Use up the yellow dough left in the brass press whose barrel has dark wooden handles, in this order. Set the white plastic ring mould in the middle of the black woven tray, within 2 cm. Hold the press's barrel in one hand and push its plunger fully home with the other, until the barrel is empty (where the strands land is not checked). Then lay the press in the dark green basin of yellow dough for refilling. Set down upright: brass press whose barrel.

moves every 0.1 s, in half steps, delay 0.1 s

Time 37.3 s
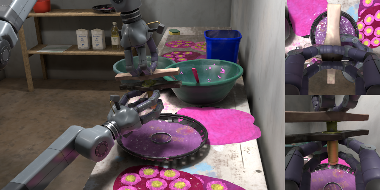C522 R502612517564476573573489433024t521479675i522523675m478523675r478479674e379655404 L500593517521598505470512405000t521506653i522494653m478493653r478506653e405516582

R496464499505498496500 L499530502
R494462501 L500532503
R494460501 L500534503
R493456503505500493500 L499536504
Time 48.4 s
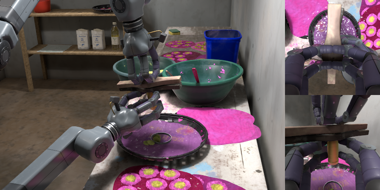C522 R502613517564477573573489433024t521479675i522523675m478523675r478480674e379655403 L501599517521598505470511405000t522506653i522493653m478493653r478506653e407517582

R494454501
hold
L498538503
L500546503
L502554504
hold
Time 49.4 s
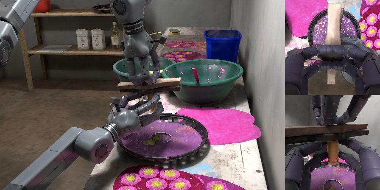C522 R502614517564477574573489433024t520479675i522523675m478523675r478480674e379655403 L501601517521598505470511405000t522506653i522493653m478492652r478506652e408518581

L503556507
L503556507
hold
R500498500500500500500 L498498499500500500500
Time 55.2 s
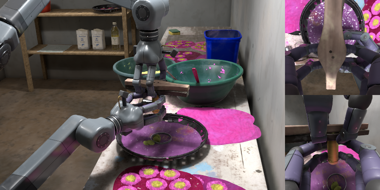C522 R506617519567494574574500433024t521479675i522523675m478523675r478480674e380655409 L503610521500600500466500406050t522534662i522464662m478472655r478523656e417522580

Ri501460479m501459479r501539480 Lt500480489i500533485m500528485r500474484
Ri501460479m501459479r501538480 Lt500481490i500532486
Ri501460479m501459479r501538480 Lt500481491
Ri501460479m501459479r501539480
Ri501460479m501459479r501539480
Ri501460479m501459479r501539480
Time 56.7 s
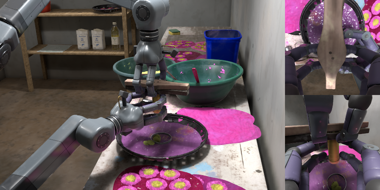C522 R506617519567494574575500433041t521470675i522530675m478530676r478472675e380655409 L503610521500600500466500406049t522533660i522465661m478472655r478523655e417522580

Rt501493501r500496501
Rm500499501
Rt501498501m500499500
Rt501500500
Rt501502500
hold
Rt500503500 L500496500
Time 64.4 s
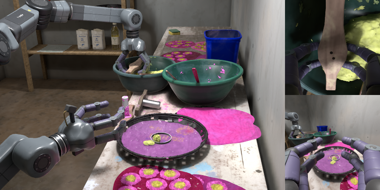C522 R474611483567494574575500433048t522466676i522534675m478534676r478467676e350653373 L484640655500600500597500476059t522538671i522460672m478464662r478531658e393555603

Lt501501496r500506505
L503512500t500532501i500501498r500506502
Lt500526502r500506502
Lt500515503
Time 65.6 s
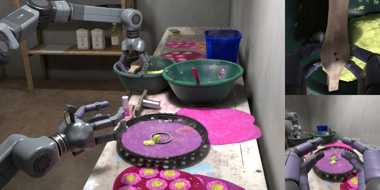C522 R474611483567494574574500433048t522466676i522534675m478534676r478467676e350653373 L484640655501600500597499476038t522533673i522475667m478479666r478523666e393556603

L496502499t500511501i500487500m500483502r500516501
Lt500510501i500490501
L501504498t500508500i500489508m500489507r500511508
Lt500507500
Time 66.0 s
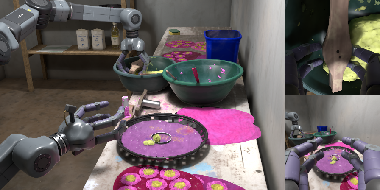C522 R474611483567494574575500433048t522466676i522534675m478534676r478467676e350653373 L484640656501600500597499476055t522539674i522464667m478464667r478536667e393555603

Lt500508500r500507507
L502508497r500508505
Lt500507501r500509504
Li500501500r500510503
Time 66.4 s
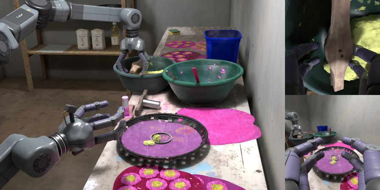C522 R474611483567494574575500433048t522466676i522534675m478534676r478467676e350653373 L483639656501600500597499476068t522543674i522455674m478455674r478539673e393555603

L504510498t500507501r500511502
R502502501 L504502498r500511502
L504484498r500512501
L504466498t500506501r500512501
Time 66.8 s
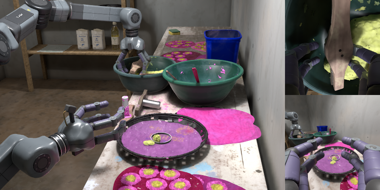C522 R474611483567494574574500433048t522466676i522534675m478534676r478467676e350653373 L483639656500600499597499476070t522544674i522455675m478455674r478541675e393555603

L502450497t500501500r500510500
L500440497t500496500r500498499
R498498499 L498436499t500495500r500494499
L499432502r500493499
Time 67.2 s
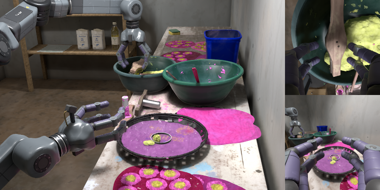C522 R474611483567494574574500433048t522466676i522534675m478534676r478467676e350653373 L484627655500600500597500475073t522547675i522455675m478455674r478550675e392552603

L500420500
L501410498
L500410497
L498424499
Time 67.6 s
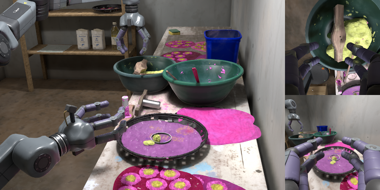C522 R474611483567494574575500433048t522466676i522534675m478534676r478467676e350653373 L484609655500600500597500476070t522545675i522455675m478455674r478545675e393547602

L500446500
L500468500
R499500502 L500486500
hold
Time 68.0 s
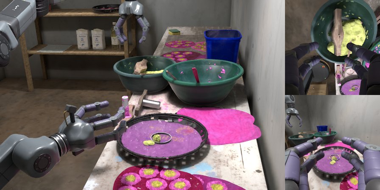C522 R474611483567494574574500433048t522466676i522534675m478534676r478467676e350653373 L484598655500600500597500475070t522545675i522455675m478455674r478545675e394542600

R500500500
hold
Lt500501500i500498500m500498500r500501500
Lt500511503i500489503m500489503r500511503
Lt500525504i500474504m500474504r500526504
Lt500536502i500469502m500465502r500532502
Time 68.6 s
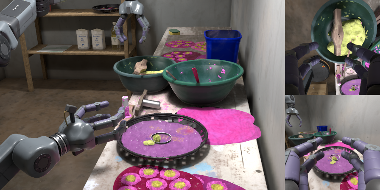C522 R474611483567494574574500433048t522466676i522534675m478534676r478467676e350653373 L484598655500600500597500476075t522548675i522453675m478453675r478547675e394542600

Lt500528499i500468498m500468498r500532498
Lt500516498m500480497
Lt500510498
hold
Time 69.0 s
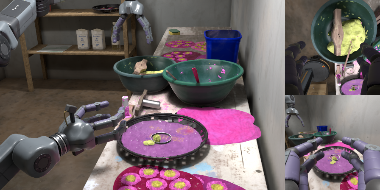C522 R474611483567494574574500433048t522466676i522534675m478534676r478467676e350653373 L484598655500600500597500476148t522583677i522416677m478415676r478584677e394542600

Lt500504499m500499500
Lt500499500
L502502501t500488500i500508500m500509500r500492500
L506506502500500503500t500486500i500513500m500513500r500488500
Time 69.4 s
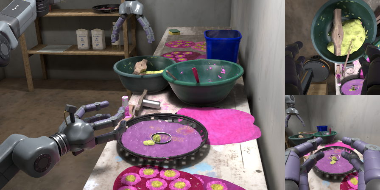C522 R474611483567494574575500433048t522466676i522534675m478534676r478467676e350653373 L484598655500600500597500476151t522589676i522413676m478412676r478587676e394542600

L510514502503500507500i500512500m500512500r500488500
L516520501503498507500t500493500i500512500m500511500r500489500
L518522503503498507500t500495500i500512500m500512500r500489500
L517522504504498508500t500495500i500512500m500512500r500489500
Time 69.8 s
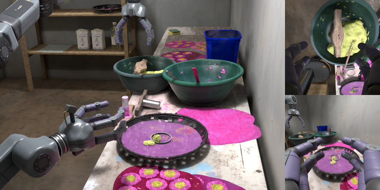C522 R474611483567494574574500433048t522466676i522534675m478534676r478467676e350653373 L486601656496600501597504476128t522575676i522427676m478426676r478573676e399543599

L518524503504498508500t500494500i500512500m500512500r500489500
L519524504501498508500t500493500i500512500m500512500r500488500
L519524504501500508500t500492500i500512500m500512500r500488500
L519526504504500508500t500491500i500512500m500512500r500488500
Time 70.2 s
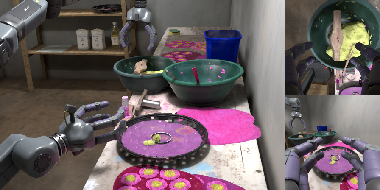C522 R474611483567494574574500433048t522466676i522534675m478534676r478467676e350653373 L489606657490599502597510478109t522568676i522440676m478439676r478562676e409543596

L517524504504498508500t500491500i500511500m500512500r500488500
L513522502t500490500i500505500m500505500r500495500
L510522502502500504500t500490500i500504500m500505500r500495500
L508520503t500491500r500497500
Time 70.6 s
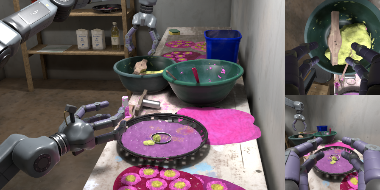C522 R474611483567494574574500433048t522466676i522534675m478534676r478467676e350653373 L493612657483599504596517479082t522556676i522454676m478454676r478547676e418547592

L503520502t500499500i500504500m500504500r500496500
L500520503500498500500t500490499i500518497m500518497r500481497
L500520503t500495500i500501500m500501500r500499500
L500520503t500487498i500513497m500513497r500486497
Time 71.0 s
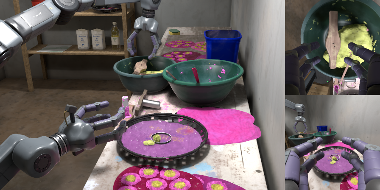C522 R474611483567494574574500433048t522466676i522534675m478534676r478467676e350653373 L494617658482598505596519479069t522548676i522460676m478460676r478541676e421549591

L499518502t500501500i500491501m500491501r500509501
L497516500t500502500
L498512499
L500504500
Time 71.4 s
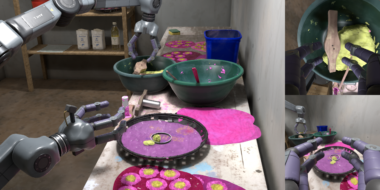C522 R474611483567494574575500433048t522466676i522534675m478534676r478467676e350653373 L494621659482598505596519480062t522542676i522461675m478461675r478539675e421551591

hold
hold
hold
L497514500
L494528501
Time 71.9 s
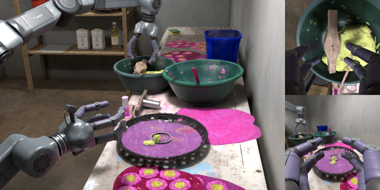C522 R474611483567494574575500433048t522466676i522534675m478534676r478467676e350653373 L494622659482598505596519480067t522543676i522457676m478457676r478543676e421551591

L493534503
L493532503
L494526501
L496520499
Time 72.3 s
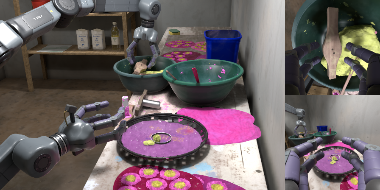C522 R474611483567494574575500433048t522466676i522534675m478534676r478467676e350653373 L493629659482598505596519480067t522543676i522457676m478457676r478543676e420553593

L496518499
L494516501
L497510500
hold
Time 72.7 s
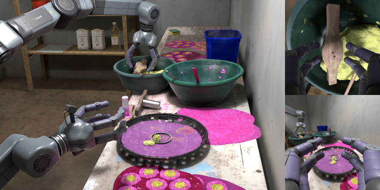C522 R474611483567494574575500433048t522466676i522534675m478534676r478467676e350653373 L492633659482598505596519480067t522543676i522457676m478457676r478543676e419553593

hold
L500498500
Lt500496500i500504500m500504500r500496500
Lt500495500i500505500m500505500r500495500
Lt500495500
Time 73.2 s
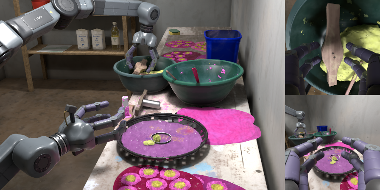C522 R474611483567494574575500433048t522466676i522534675m478534676r478467676e350653373 L492633659482598505596519480066t522543676i522457676m478457676r478543676e419554594

Lt500495500i500505500m500505500r500495500
Lt500495500i500505500m500505500r500495500
Lt500495500r500495500
Lt500495500i500505500m500505500r500495500
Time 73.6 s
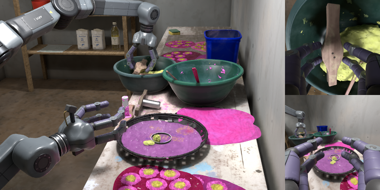C522 R474611483567494574575500433048t522466676i522534675m478534676r478467676e350653373 L492633659482598505596519480054t522536676i522463676m478463676r478537676e419554594

Lt500495500i500505500m500499500r500495500
Lt500501500i500499500r500495500
Lt500496499i500507499m500507499r500494499
Lt500484495i500523493m500526493r500479493
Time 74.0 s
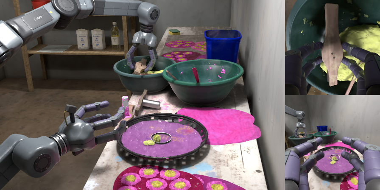C522 R474611483567494574575500433048t522466676i522534675m478534676r478467676e350653373 L492633659482598505596519480047t522532676i522466676m478463676r478532676e419554594

Lt500473490i500538485m500539485r500464485
Lt500471489i500542482m500542483r500459482
hold
Lr500461483
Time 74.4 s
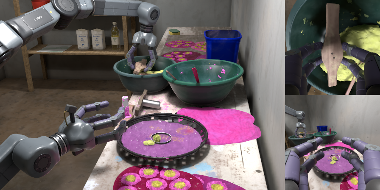C522 R474611483567494574575500433048t522466676i522534675m478534676r478467676e350653373 L492633659482598505596519480043t522530675i522468675m478467675r478529675e419554593

hold
hold
L497496500500500497500
L494494501501500496500
L489492502500500493500
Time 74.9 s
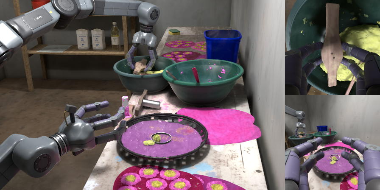C522 R474611483567494574575500433048t522466676i522534675m478534676r478467676e350653373 L492633659482598505596518480042t523529675i522468675m478467675r478529675e418553594

L490492500498500489500e452504523
L491494499498500489500e450512523
L493494500500500490500
L493494500500500493500
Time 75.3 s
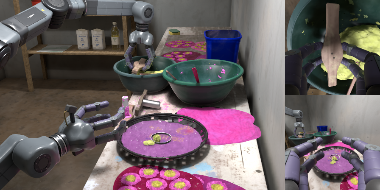C522 R474611483567494574575500433048t522466676i522534675m478534676r478467676e350653373 L490632660489599504597512479042t523529675i522468675m478467675r478529675e409554598

L491496499500500493500
L494496498499500492500e470508511
L494496498499500492500
L494496498499500492500
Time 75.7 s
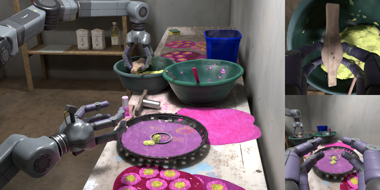C522 R474611483567494574575500433048t522466676i522534675m478534676r478467676e350653373 L489632660495600504598505479042t523529675i522468675m478467675r478529675e401556602

L495496497499500492500
L494496498499500492500
L493496500500500490500
L488496499499500487500
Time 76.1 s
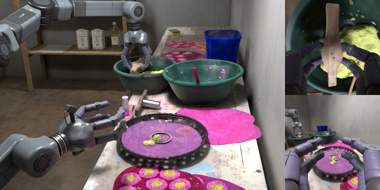C522 R474611483567494574575500433048t522466676i522534675m478534676r478467676e350653373 L488632659503600503598498479042t523529675i522468675m478467675r478529675e395555603

L486496500498498482500
L486498500498498482500
L488500499499500484500
L491502499498500489500
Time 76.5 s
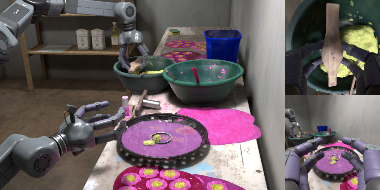C522 R474611483567494574575500433048t522466676i522534675m478534676r478467676e350653373 L486632659514599502597487480042t523529675i522468675m478467675r478529675e386548603

L494500498499500492500
L496502499499500494500
L498500499499500494500
L500502500500500497500
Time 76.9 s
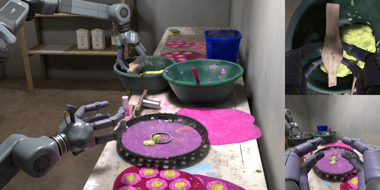C522 R474611483567494574575500433048t522466676i522534675m478534676r478467676e350653373 L484632659522597501596478480042t523529675i522468675m478467675r478529675e382546603

hold
L500500497
hold
hold
